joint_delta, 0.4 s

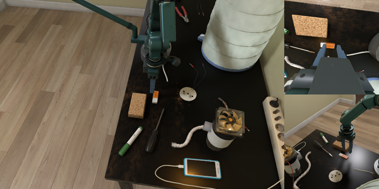R joints -13 17 119 0 43 103, 243 15 810, 1 0 -100, -100 -1 -1, 36. Camera 796 54 1519, -58 -9 -81, -15 99 -1

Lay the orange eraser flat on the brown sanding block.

R477558458499484532544
